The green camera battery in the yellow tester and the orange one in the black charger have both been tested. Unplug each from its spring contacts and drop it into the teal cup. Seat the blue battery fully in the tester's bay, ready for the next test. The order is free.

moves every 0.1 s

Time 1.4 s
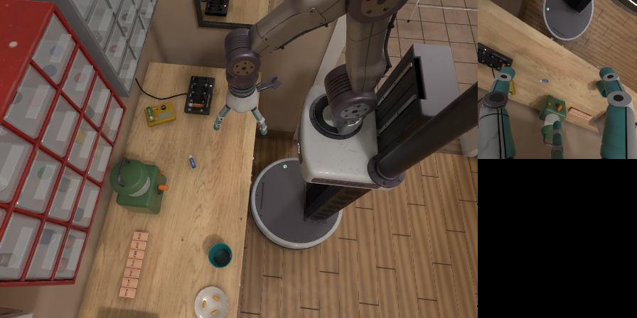C569 R504660342500600500487500401119t500431623i559534623m441534623e551570345

R500500501
R500502501
R500506501e500506500
R500513501e501514500
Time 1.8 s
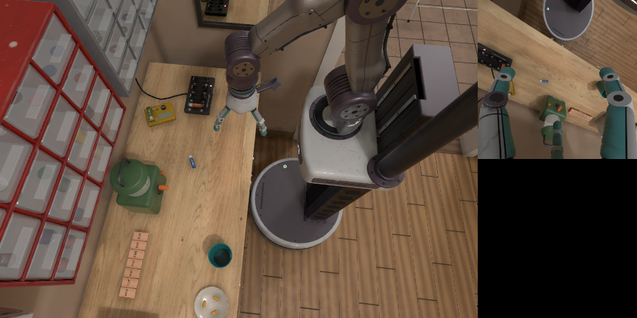C569 R504662342500600500487500401119t500431623i559534623m441534623e551571345

R500519501e501521500
R500524501e499523500
R500528502e497523500
R501526502e498523500
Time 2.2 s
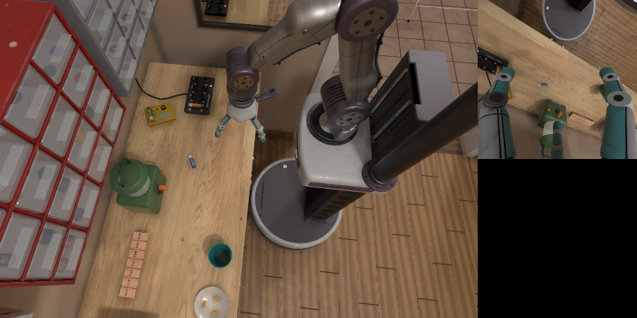C569 R504672342500600500487500401119t500431623i559534623m441534623e550579345

R500523501e500522500
R500522501e500522500
R500522501e500522500
R500522501e500522500
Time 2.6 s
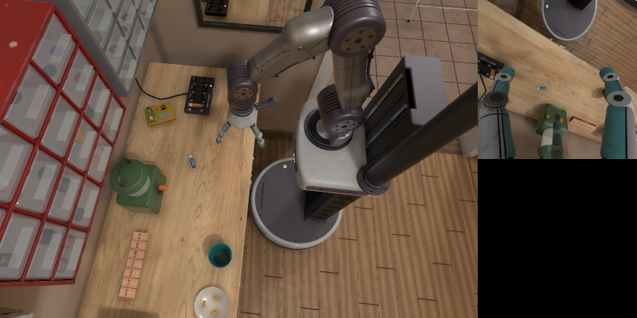C569 R504681342500600500487500401119t500431623i559534623m441534623e550588345

R500522501e500522500
R500522501e500522500
R500522501e501522500
R500522501e501523500
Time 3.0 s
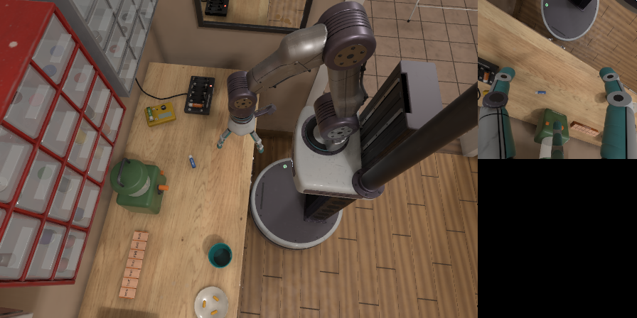C569 R504690342500600500487500401119t500431623i559534623m441534623e550597345

R500522501e501523500
R500522501e501523500
R500520501e502522500
R500516501e504522500
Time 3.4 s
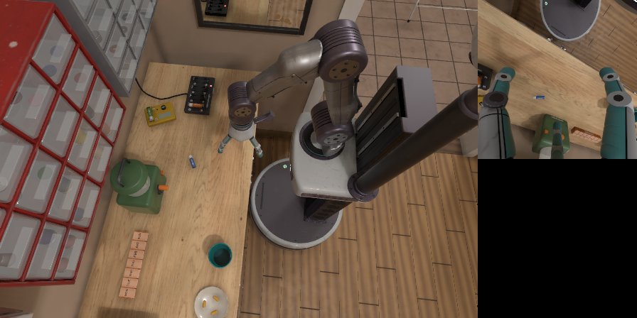C569 R504698342500600500487500401119t500431623i559534623m441534623e550607345

R500510501e503515500
hold
hold
hold
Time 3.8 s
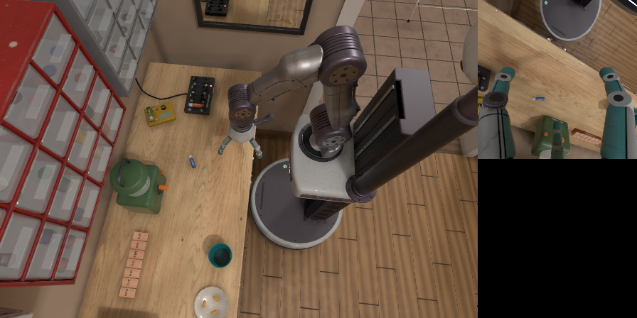C569 R503700342500600500487500401119t500431623i559534623m441534623e551610345

hold
R491502508500507501500t500503500i497498500m503498500
R481503515500515502500t500512500i490494500m510494500
R472505520499524503500i490494500m510494500
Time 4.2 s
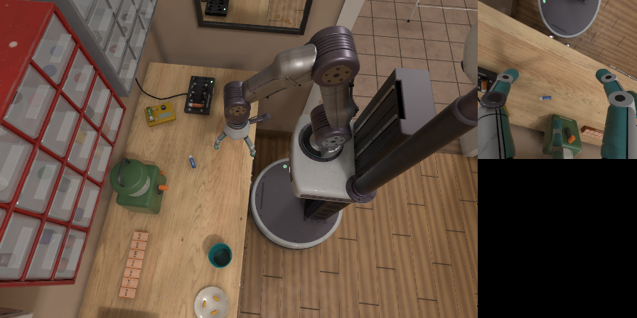C569 R499701345498600500474500403108t500439624i553530624m447530624e548611346

R468506522499530504500t500510499i491495499m509495499
R467506523499533505500t500506500i491495500m509495500
R468506523499535506500t500506500i490494500m510494500
R470506522498535506500t500505500i490494500m510494500
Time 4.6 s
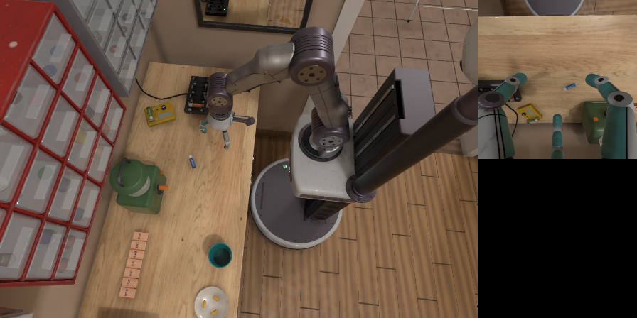C569 R486703354492600501434496425085t500448623i541524623m459524623e539614349

R471506521498535506500t500506500i490494500m510494500
R472506520497535506500t500507500i490494500m510494500
R474506520497535506500t500508500i490494500m510494500
R475506519496535506500t500509500i490494500m510494500
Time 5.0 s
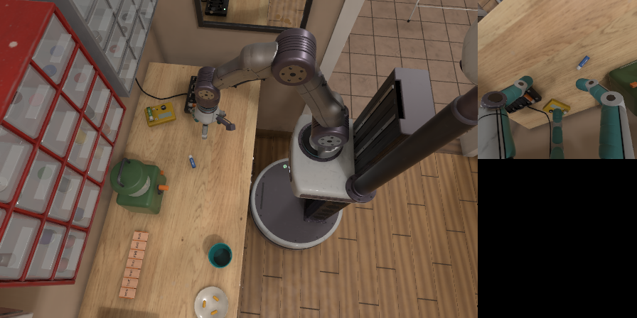C569 R475706362486599502407487465061t500457623i530517623m470517623e532618352

R475506519496535507500t500509500i490494500m510494500
R475507518495535507500t500512500i495497500m505497500
R475507519495535507500t500512500i496498500m504498500
R475507519494535507500t500506500
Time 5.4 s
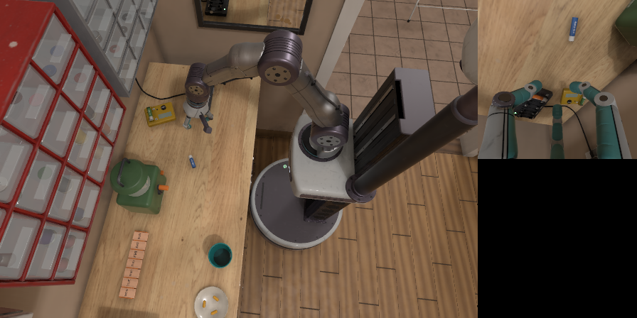C569 R464709369479598505403478514041t500470623i523513623m477513623e525622355

R475507519494535507500t500508497i487493495m513493495
R475508519493535507500t500504500i499500500m501500500
R475509519493535508500t500508498i492495497m508495497
R474510519492535508500t500500501i505503502m495503502
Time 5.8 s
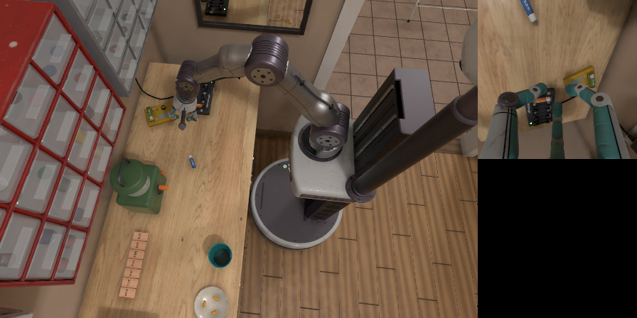C569 R454712376472596507424474559026t500477622i516509621m484509622e519628359

R472510520492535509500t500499501
R471512521491535509500
R470513522491534509500
R470516522491532509500
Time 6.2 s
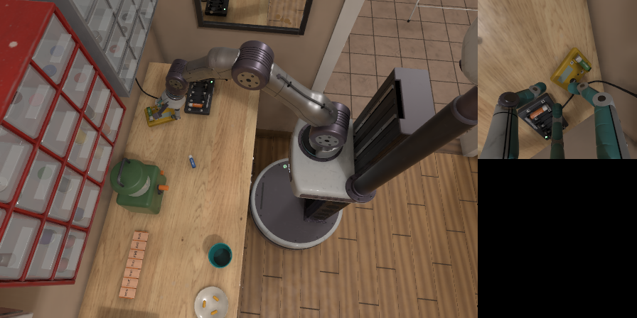C569 R442717385466594510463477590035t500475623i521512623m479512623e512637363

R470517521492528508500
R474518518495519507500
R479517515498510505500
R487516511500504504500
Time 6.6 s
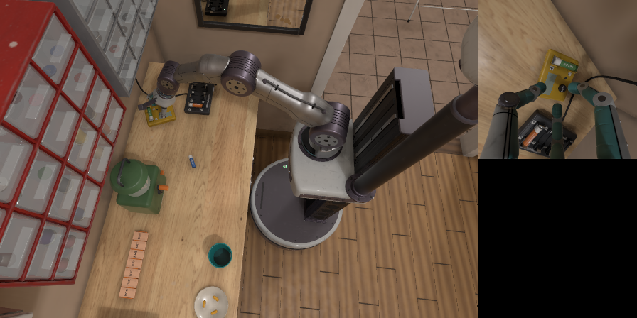C569 R432725392462592513487481597036t500475623i521512623m479512623e505649367

R493514507
R497509503
hold
hold
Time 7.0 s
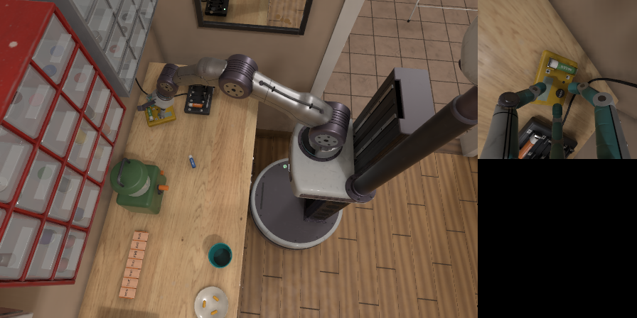C569 R430728393460591513488480597036t500475623i521512623m479512623e503654368

hold
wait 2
R502499501
hold
hold
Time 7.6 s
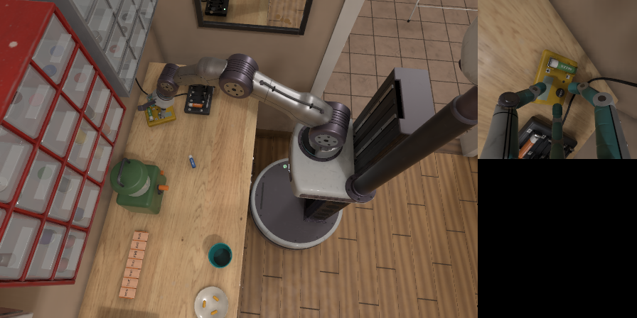C569 R430728393460591513488480597036t500475623i521512623m479512623e503653368

R501499501
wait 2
R504509504500501501500
R506518508500502501500
R506521507
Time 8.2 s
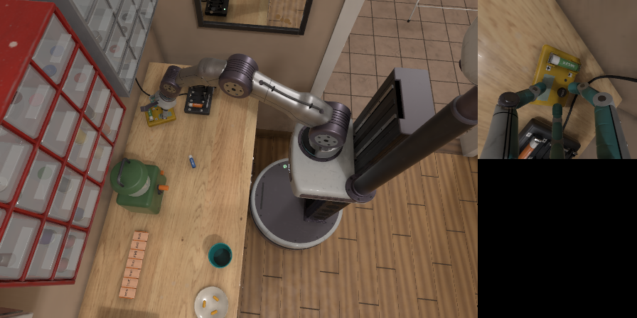C569 R431732395460591514490480597036t500475623i521512623m479512623e503654368

R503517504
R502513501
R501509501
R501506500
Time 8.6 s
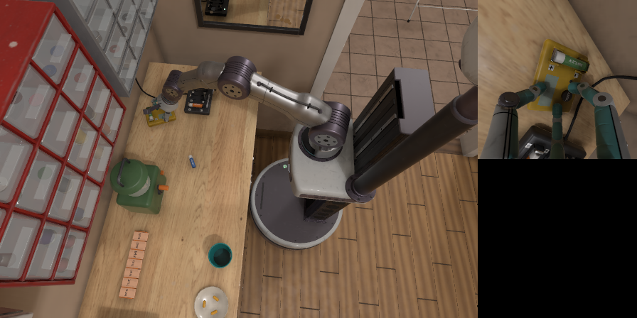C569 R432737395460590514490480597035t500475623i521512623m479512623e502657369

R501504500
R503504496
R505504492500499499500
R507503488500498499500m498501501
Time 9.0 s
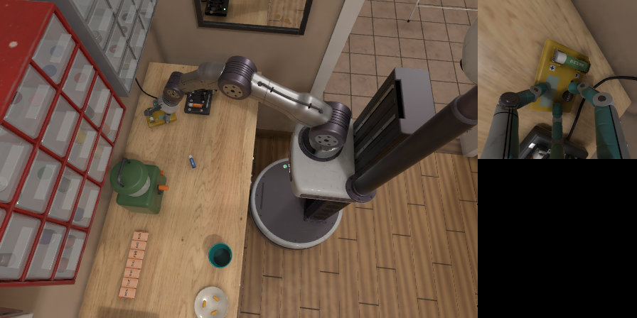C569 R433737393460590514489480597033t500477623i521512623m480511622e502656369

R508503485500497499500
R509503483500497500500t500497501m497502501
R510503482500497500500
R512503482500497499500
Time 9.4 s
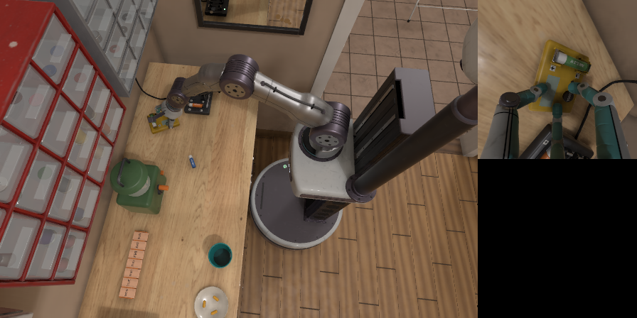C569 R436737387459590513485480597033t500477622i521512623m480512622e503652366

R513503482500497499500t500496501m496502502
R514503481500497499500
R514503482500497500500t500495502
R515503482500497499500m495503502
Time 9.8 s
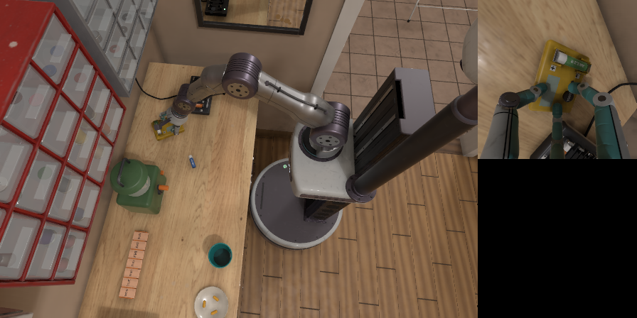C569 R441737380458590511481480596034t500477623i521512623m480512623e505647363

R516503483499497499500t500495502
R517503484
R517504485500498500500t500494501m495503502
R517504486500498500500
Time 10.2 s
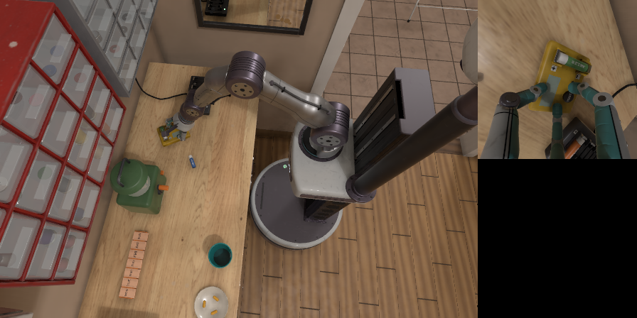C569 R447737374458590510478480595034t500476623i521512623m480512623e507642360

R517504487500498499500t500494501m494503502
R516504489500498499500
R515504490500498499500t500494502
R514504492m493504502
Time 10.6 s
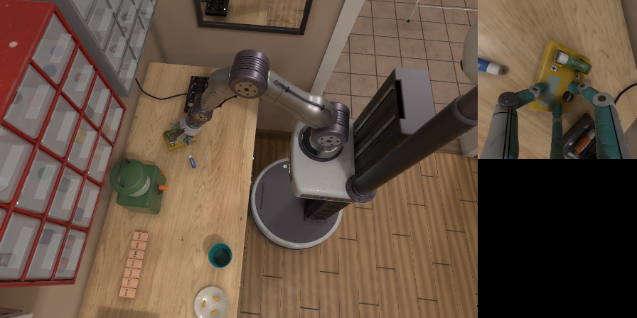C569 R453737369458590508476480595035t500476623i521512623m480512623e509639358

R512504493500499499500
R508504496
R504503499
R502499500m493504503
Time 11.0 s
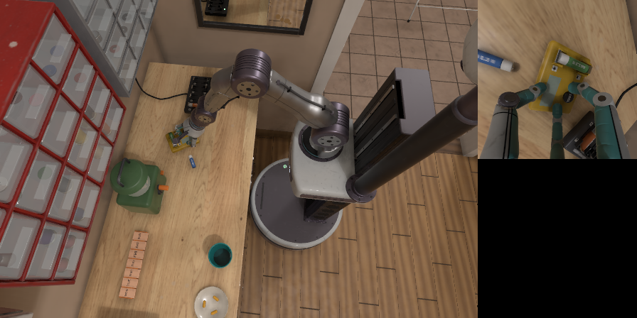C569 R455737368458590508475480595036t500475623i521512623m479512623e510637357

R501493500
R501485501
R501479501500500500500t500502500m499501500
R501484501t500504499m504498498
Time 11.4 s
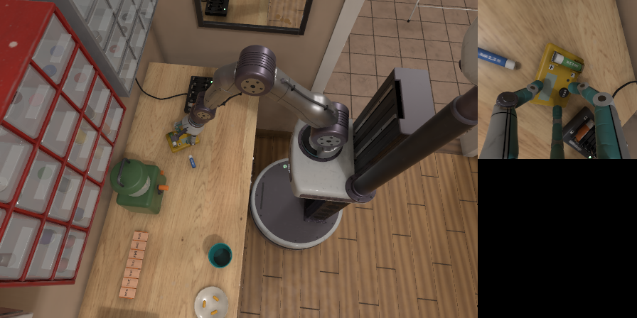C569 R455731368459591508475480595042t500471625i521512623m474515625e513634356

Rt500504499m505497498
Rt500503499
hold
hold
R501499501
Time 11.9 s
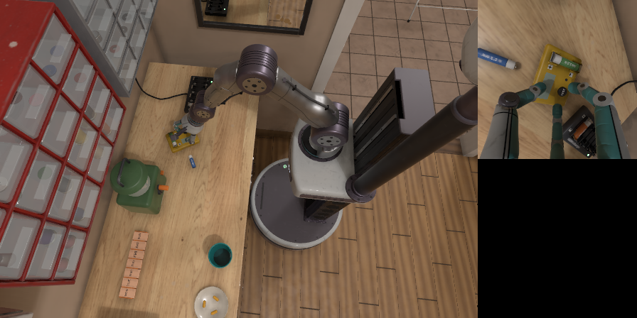C569 R455730368459591508475480595036t500475623i521512623m478513624e514633356

R501498500501498500500
R498494499505487496500
R495489497509474492500
R492488496511466490500
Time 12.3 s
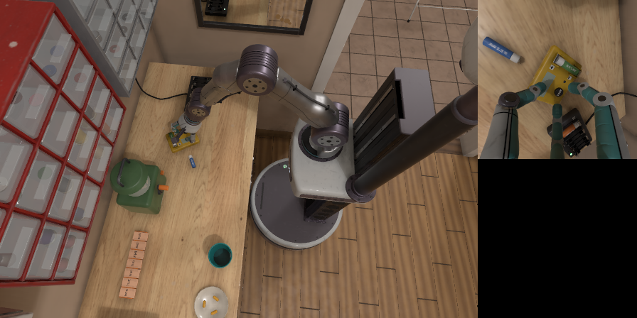C569 R454728367464593507452475584036t500475623i521512623m478513624e514633356

R491490496511464489500
R490494496510464489500
R490495497509463490500
R489497497508463491500
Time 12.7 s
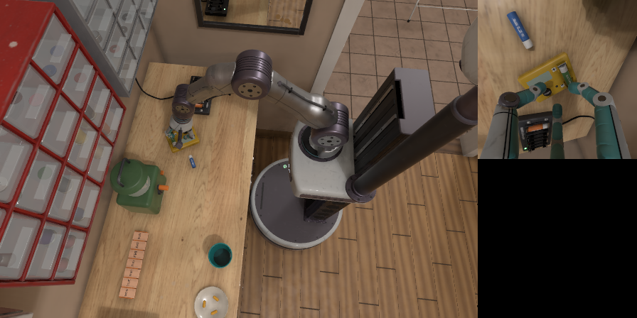C569 R450725365475597504415476546036t500475623i521512623m478513624e511636355

R489498498507463491500
R489500499506463490500
R489502499505464490500
R488504500503464490500
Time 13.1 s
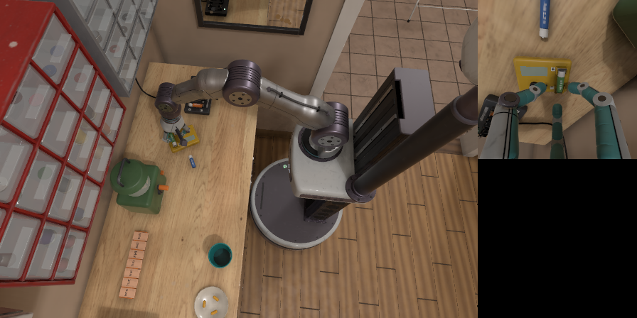C569 R445726364488599502401488497036t500475623i521512623m478513624e505644355

R487505500502465491500
R486506501501471491500
R487506501500480493500
R492505502500490495500
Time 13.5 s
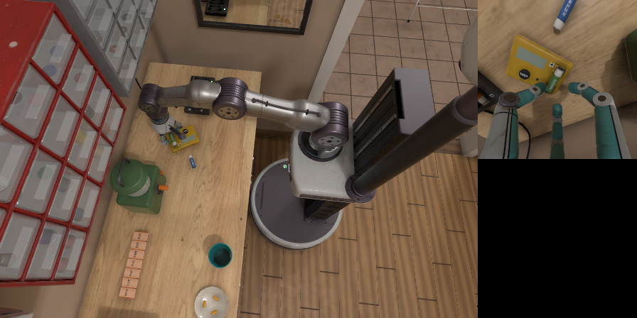C569 R440728364500600500407500462036t500475623i521512623m478513624e498661356

R498502501500496499500
hold
hold
R501499501
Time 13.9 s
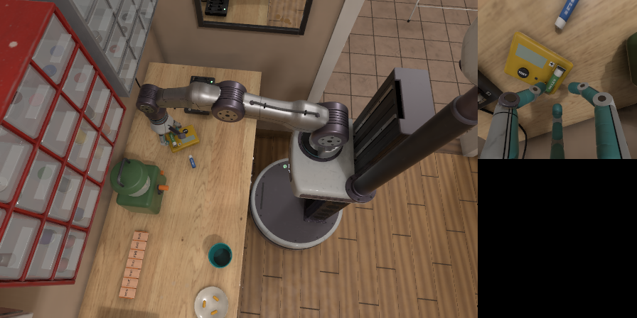C569 R440729364500600500408500460036t500475623i521512623m478513624e497665356

R500504501
R500513501500501500500
R500519500
R501518500
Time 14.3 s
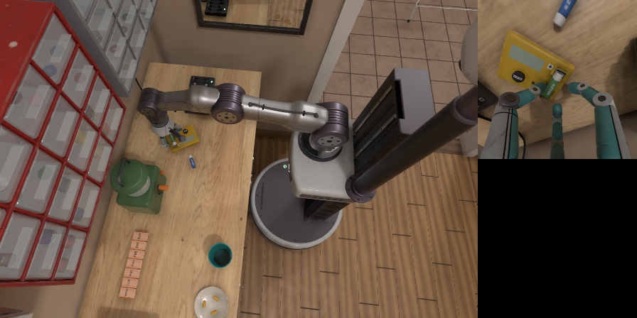C569 R440734364500600500408500461036t500475623i521512623m478513624e496667356

R501513501
R501508501
R501505501
hold
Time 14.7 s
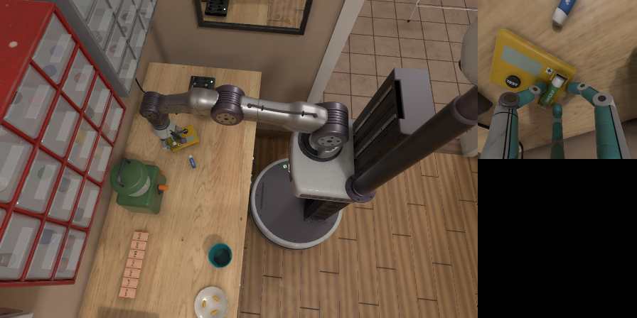C569 R440738364500600500408500461036t500475623i521512623m478513624e496669356

hold
hold
Rt500506500i495497500m505497500
hold
Rt500506500m505497500
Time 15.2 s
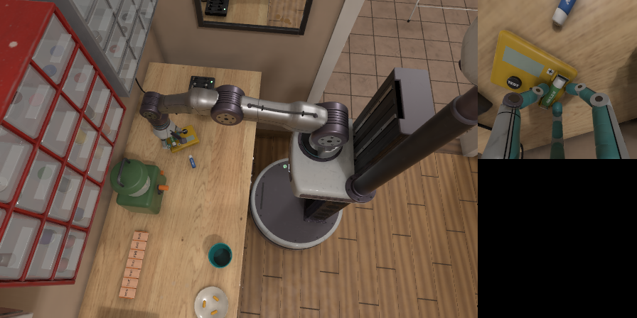C569 R440738364500600500408500461027t500480623i517510623m482510624e496669356

Rt500499500i495497500m505497500
Rt500498500i495497500m505497500
Rm506497499
Ri495497499m506497499
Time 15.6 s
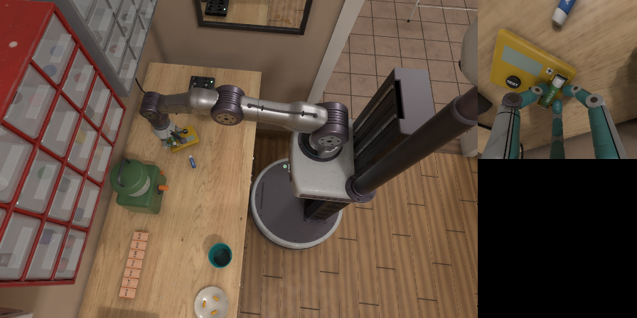C569 R440738364500600500408500461022t500478624i513507624m487508624e496669356

Ri495497499m506497499
Ri495497500m505497500
Ri496498500m505497499
Ri496498500m505497499
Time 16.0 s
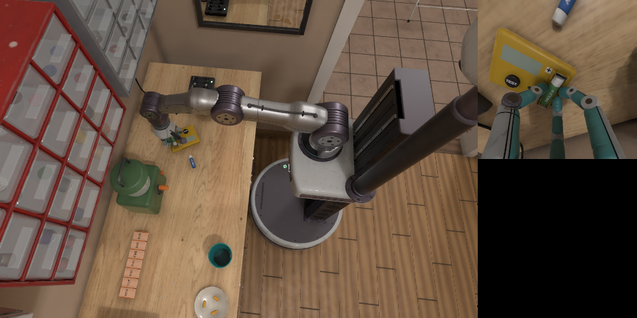C569 R440737364500600500408500461014t500477624i508505623m492505623e496669356

Ri495497500m505497500
Rm504498500
Rt500503499i499499499m502499499
Rt500515494i485491488m515491488
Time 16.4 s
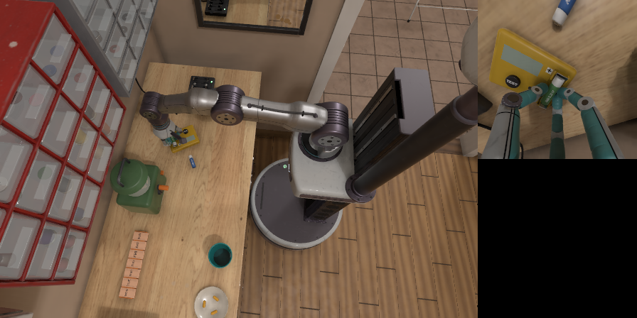C569 R440738364500600500408500461009t500479623i505503623m495503623e496669356

Rt500527485i472484472m527484472
Rt500532478i467481459m533481460
Ri468481461
hold
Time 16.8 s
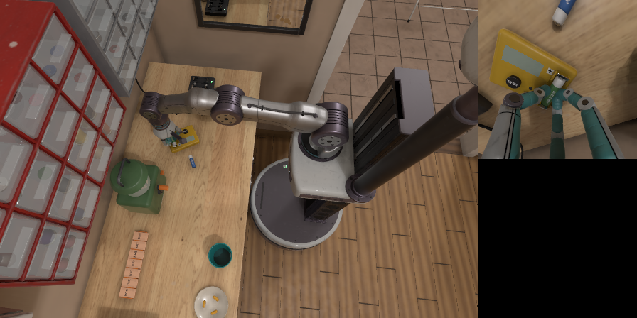C569 R440738364500600500408500461004t500483622i504502622m496502622e496669356

Rt500530480
hold
hold
R501498501501500506500
R503497501502499513500
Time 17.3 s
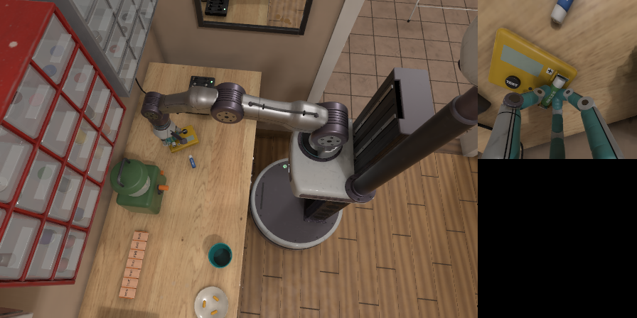C569 R439738364495600501408496461004t500483621i504502622m496502622e496666356

R506496500502499518500
R507496500502499519500
R504497500
R501498501500500498500
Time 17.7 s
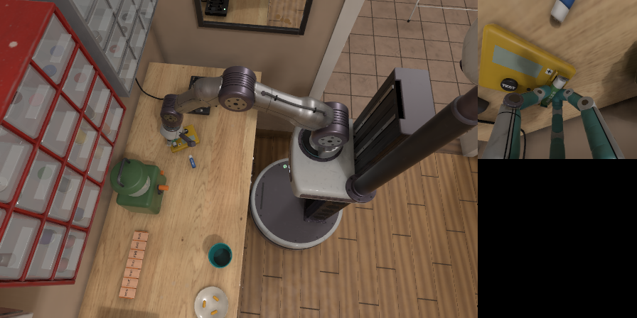C569 R440736364476597503411479460004t500483621i503502622m496502622e502649355

R498499502498501489500
R498499502498501486500
R498499502498501486500
R498499501498500487500
